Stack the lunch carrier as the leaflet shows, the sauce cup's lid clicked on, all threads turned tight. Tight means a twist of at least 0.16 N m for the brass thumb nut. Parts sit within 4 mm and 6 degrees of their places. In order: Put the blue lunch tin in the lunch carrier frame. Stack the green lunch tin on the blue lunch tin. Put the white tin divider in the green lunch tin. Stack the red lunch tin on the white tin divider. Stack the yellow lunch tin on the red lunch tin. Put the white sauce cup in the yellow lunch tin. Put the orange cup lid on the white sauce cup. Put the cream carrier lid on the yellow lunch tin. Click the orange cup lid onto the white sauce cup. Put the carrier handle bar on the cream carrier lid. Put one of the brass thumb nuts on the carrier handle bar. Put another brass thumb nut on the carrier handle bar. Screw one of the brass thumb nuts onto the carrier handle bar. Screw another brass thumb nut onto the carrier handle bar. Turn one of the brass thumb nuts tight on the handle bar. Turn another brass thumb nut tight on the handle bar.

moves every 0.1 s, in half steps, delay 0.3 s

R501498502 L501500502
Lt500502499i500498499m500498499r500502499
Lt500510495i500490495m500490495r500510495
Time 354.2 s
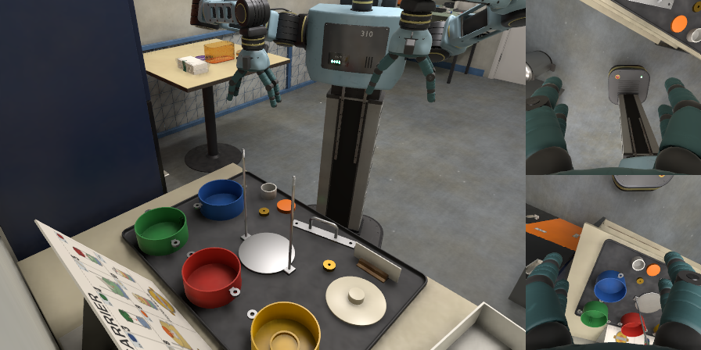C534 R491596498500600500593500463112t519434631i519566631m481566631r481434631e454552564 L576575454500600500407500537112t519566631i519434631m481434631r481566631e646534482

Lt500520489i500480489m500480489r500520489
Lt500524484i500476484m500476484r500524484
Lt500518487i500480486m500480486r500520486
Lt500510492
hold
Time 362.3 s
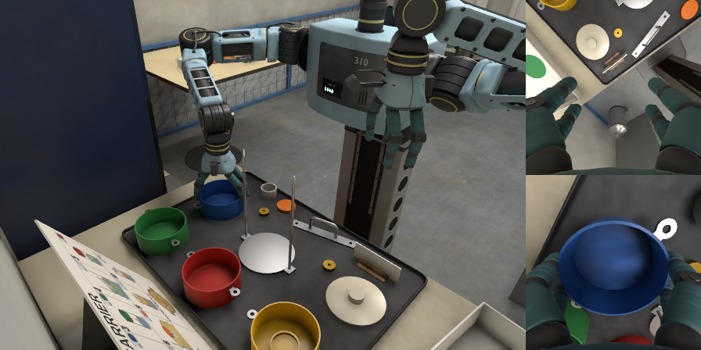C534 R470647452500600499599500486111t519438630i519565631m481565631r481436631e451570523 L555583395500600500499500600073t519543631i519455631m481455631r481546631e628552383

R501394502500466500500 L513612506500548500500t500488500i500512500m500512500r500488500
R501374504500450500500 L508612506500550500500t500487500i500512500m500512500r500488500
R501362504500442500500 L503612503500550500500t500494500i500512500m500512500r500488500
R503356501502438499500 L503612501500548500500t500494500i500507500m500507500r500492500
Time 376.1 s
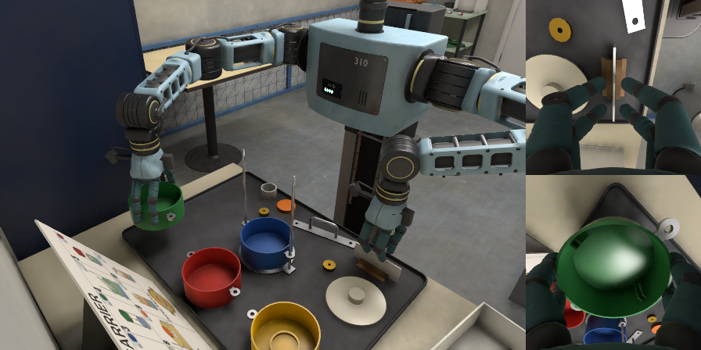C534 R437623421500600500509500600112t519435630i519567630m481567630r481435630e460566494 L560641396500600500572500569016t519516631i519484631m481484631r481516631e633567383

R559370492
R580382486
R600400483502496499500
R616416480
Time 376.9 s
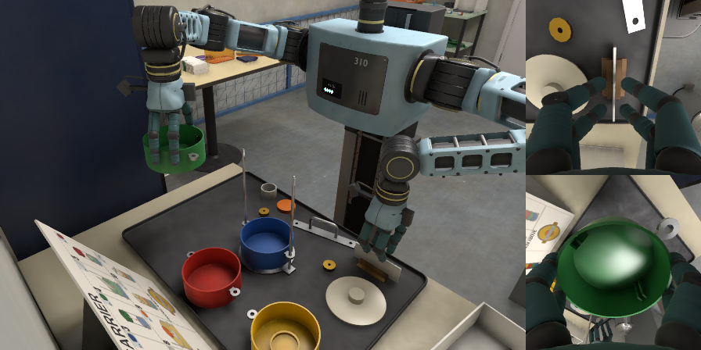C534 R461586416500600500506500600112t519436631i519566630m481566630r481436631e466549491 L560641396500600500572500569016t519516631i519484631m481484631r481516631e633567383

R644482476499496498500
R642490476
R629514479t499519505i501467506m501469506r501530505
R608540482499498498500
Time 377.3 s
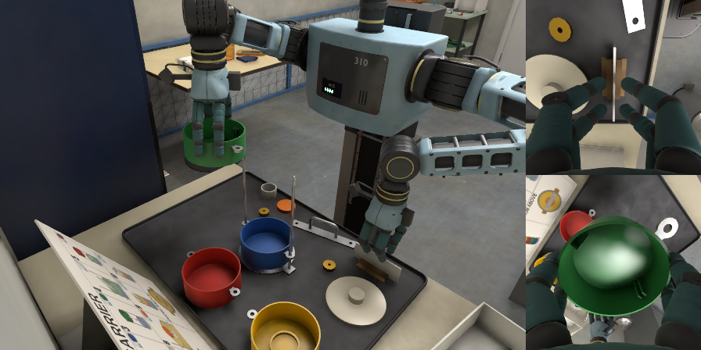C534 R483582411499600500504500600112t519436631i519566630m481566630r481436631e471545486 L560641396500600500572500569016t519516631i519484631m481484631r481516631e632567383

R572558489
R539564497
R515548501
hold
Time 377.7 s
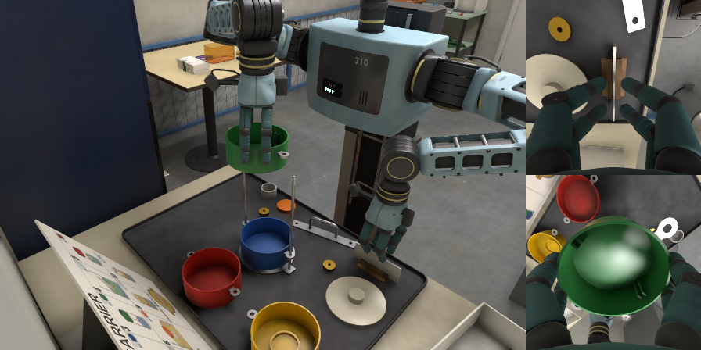C534 R498586408499600500503500600112t519436631i519566630m481566630r481436631e477546481 L560641396500600500572500569016t519516631i519484631m481484631r481516631e632567383

hold
hold
Ri501467506m501469506r501529506
Ri501467506m501469506r501529506
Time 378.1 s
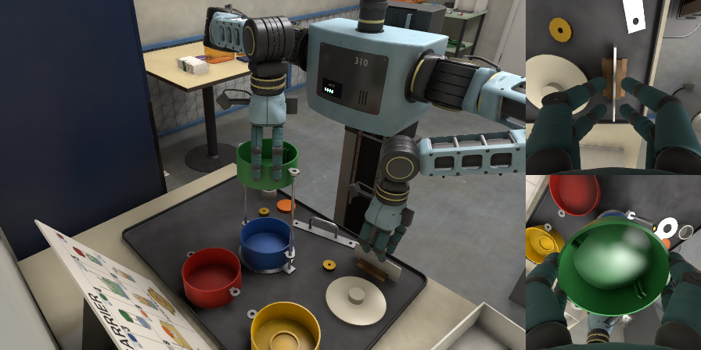C534 R500592408500600500503500600112t519436631i519566630m481566630r481436631e476548480 L560641396500600500572500569016t519516631i519484631m481484631r481516631e632567383

Ri501467506m501469506r501529505
R499498503504500499500
R500498500508500497500
R500500500
R500502500
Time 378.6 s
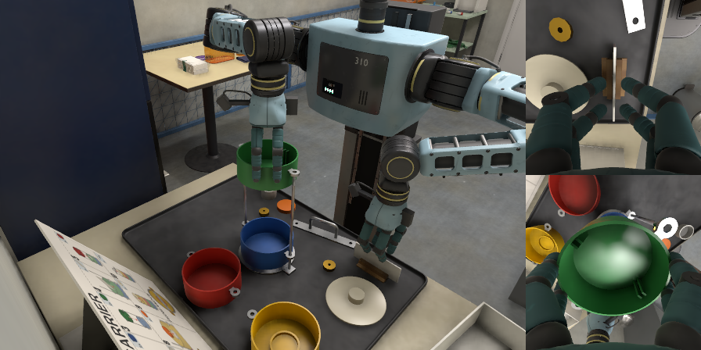C534 R500592408500600501503499600112t519436631i519566630m481566630r481436631e476548480 L560641396500600500572500569016t519516631i519484631m481484631r481516631e632567383

R501510502t498519505i501466506m501469506r501529505
R499516504i501466506m501469506r501529505
R499516504i501466506m501469506r501529505
Ri501466506m501469506r501528505
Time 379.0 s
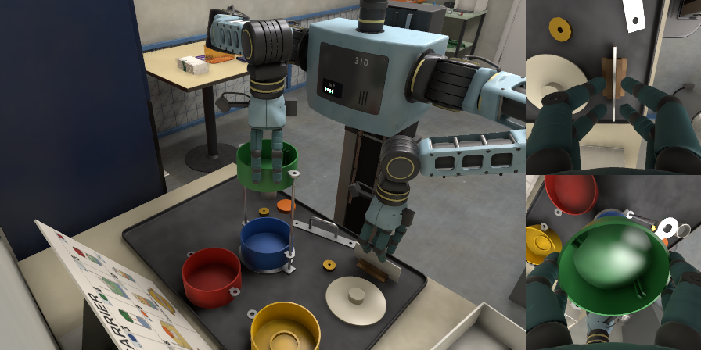C534 R500593408501600503503497600112t519436631i519566630m481566630r481436631e477549479 L560641396500600500572500569016t519516631i519484631m481484631r481516631e632567383

Ri501466506m501469506r501528505
Ri501466506m501469506r501528505
Ri501466506m501469506r501528505
Ri501466506m501469506r501528505
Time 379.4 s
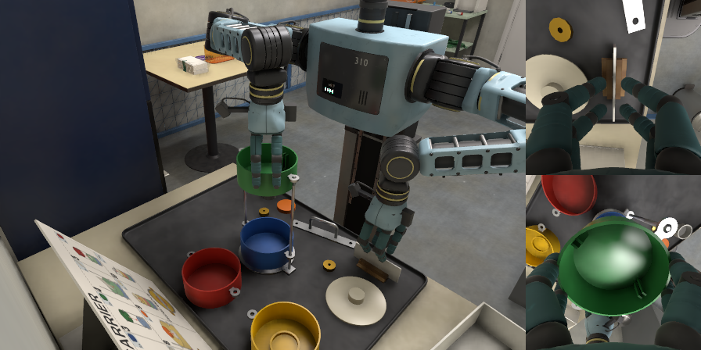C534 R500595408501600503503497600112t518436631i519566630m481566630r481436631e477550479 L560641396500600500572500569016t519516631i519484631m481484631r481516631e632567383

R501500504i501466506m501469506r501528505 L501500502
R501516504 L501512504
R501536504 L503524503499500503500
R499558503 L501530504
R499574504 L501528502t500495500i500505500m500505500r500496500
R499584504 L501520502500500500500t500496499i500507498m500507498r500493498
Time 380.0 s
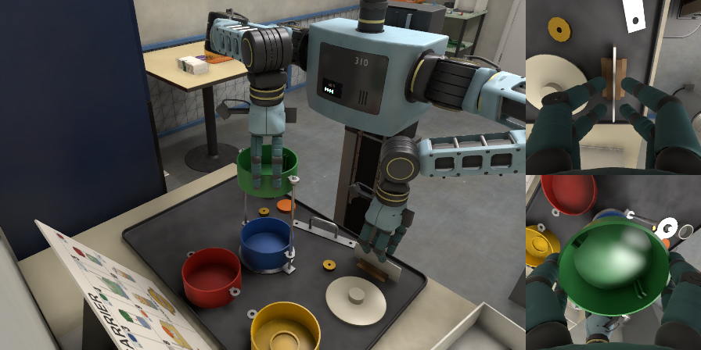C534 R500597408501600503503497600112t518436631i519566630m481566630r481436631e476551479 L560643396500600500572500569016t519516631i519484631m481484631r481516631e632567383

R501588504 L501512502t500496500i500504500m500504500r500496500
R501590504 L501506504t500494498i500509497m500509497r500491497
R501592504 Lt500497501i500503501m500503501r500497501
R501592504 Lt500497501i500503501m500503501r500497501
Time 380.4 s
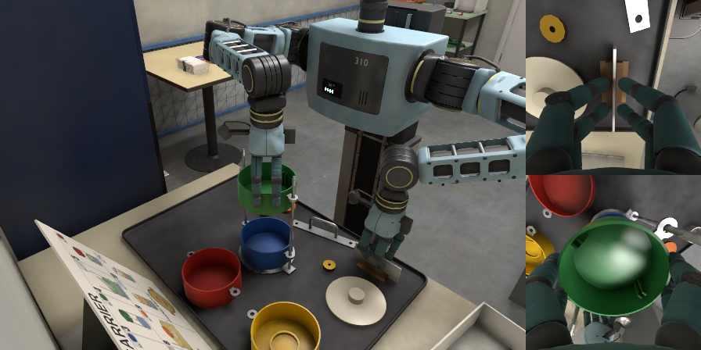C534 R500610408501600504503496600112t518436631i519566630m481566630r481436631e475556479 L560647396500600500572500569007t519512631i519489630m481489630r481511630e632568383

R499588504 L501500502t500499499i500502499m500503499r500497499
R499576504 Lt500492495i500514492m500514492r500486492
R501562502t500515504i501474506m501476506r501521505 Lt500485491i500523485m500523485r500477485
R501538502t500505502i500492503m500492503r500507502 L499496503t500484491i500523485m500524484r500476484
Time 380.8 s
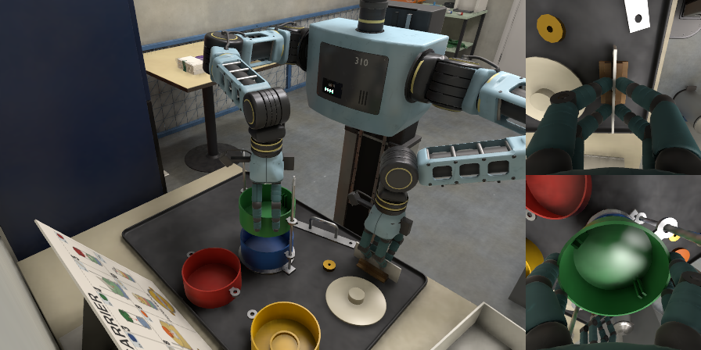C534 R500625408501600504503496600112t518436631i519566630m481566630r481436631e474563478 L560647396500600500572500569001t519509631i519492631m481492631r481508631e632568383

R501516504t500499500i500501500m500501500r500499500 L499490504t500485492i500522486m500523485r500477485
R501484504t500497499i500503499m500503499r500497499 L499472504t500486493m500523486r500477486
R499456504t500496498i500504498m500504498r500495498 L501450504
R499422503t500495497i500504498m500504498r500494497 L501418502
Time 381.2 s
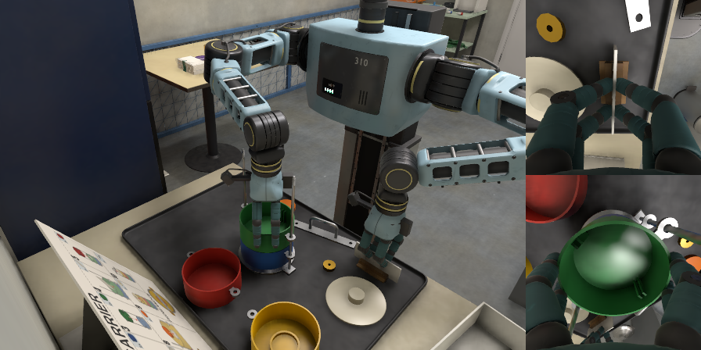C534 R500633408501600504503496600112t519434631i519568630m481568630r481434630e474567478 L560646396500600500572500569000t519507629i519494629m481494629r481507629e632568383

R499396503t500496498i500502499m500502499r500496498 L501392502500496500500
R501378504t500498499 L499380503500482500500
R501366504 L496380506500466500500
R499362504 L489384506500454500500
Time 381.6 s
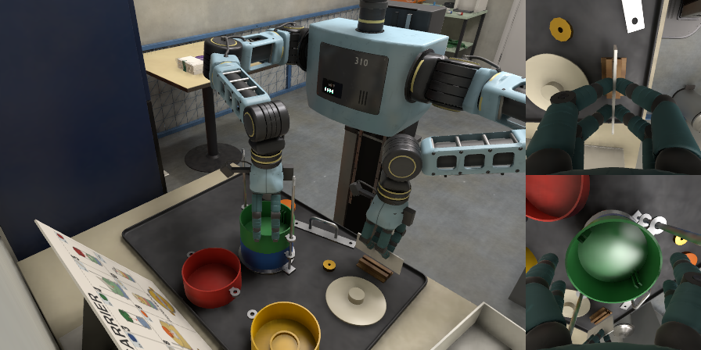C534 R500623408501600503503497600112t519429628i519572628m481571628r481429628e474563478 L560636396499600500572501569000t519507629i519494629m481494629r481507629e634567384

R499364504 L482388509499450498500
R501376502 L472392510501448497500
R501394504 L462394512502446499500
R501428504 L450398514500446500500
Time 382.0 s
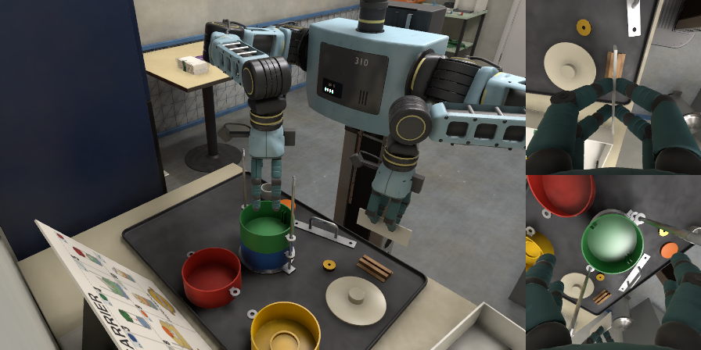C534 R500602408501600503503497600112t519429628i519572628m481571628r481429628e475553479 L559618396499600500557501582000t519507629i519494629m481494629r481507629e634564385

R499460504 L442404515500446500500
L440418517500452500500e432436488
L444434516500458500500e438446493
L460456512500472500500
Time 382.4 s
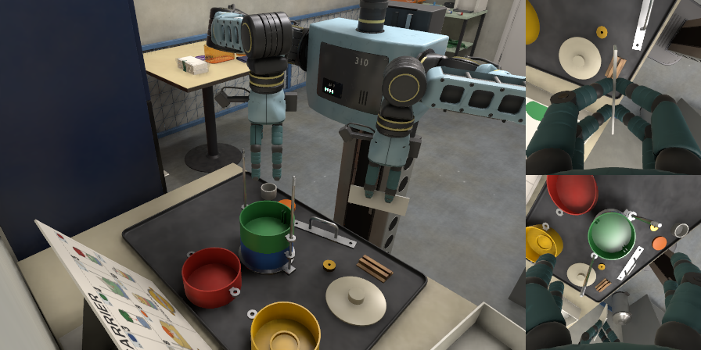C534 R500589408501600503503497600112t519429628i519572628m481571628r481429628e478548479 L551601398500600500528500596000t519507629i519494629m481494629r481507629e626556381

hold
hold
hold
hold
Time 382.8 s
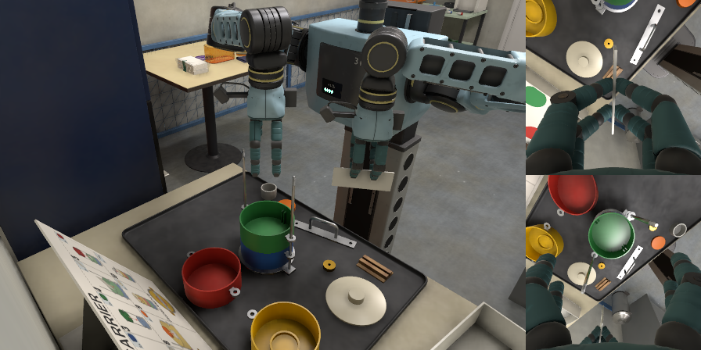C534 R500588408501600503503497600112t519429628i519572628m481571628r481429628e478547478 L545594399500600500513500599000t519507629i519494629m481494629r481507629e618549380

hold
R500482513500496500500t500505503i500494503m500493503r500505503 Lt500487494i500520488m500522487r500478487
R501468527500490500500t500511503i500488503m500487503r500511503 Lt500489494i500519489m500520488r500480488
R503468561499484498500t500512502i500488502r500512502 Lt500490495i500517490m500519489r500481489
R502484595497478499500t500512501i500488501m500488501r500511501 L498496505i500516491m500518490r500482490
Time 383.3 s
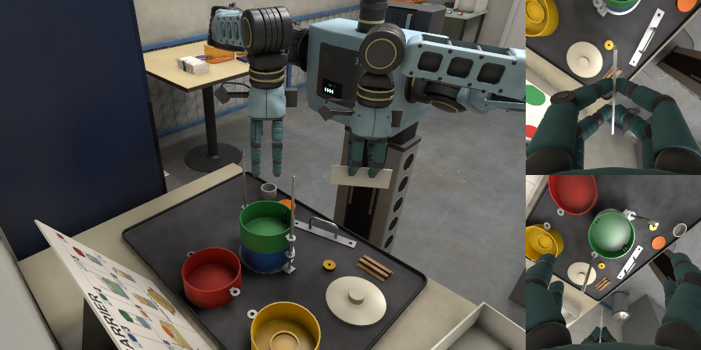C534 R500588408501600503503497600112t519430629i519571629m481570629r481430629e478547479 L544594399500600500512500599000t519507629i519494629m481494629r481507629e618549380

R503506620497474499500t500512500i500487500m500488500r500512500e422498585 L482490509t500490496i500515492m500517491r500483491
R502528635500472500500t500512500i500488500m500489500r500512500 L462478512500498500500t500491496
R503542637500472500500t500512500i500488500m500489500r500512500 L434464517500492500500i500514492m500516491
R504554637502470499500t500512500i500488500m500489500r500512500 L410452522500480500500i500514493r500484491
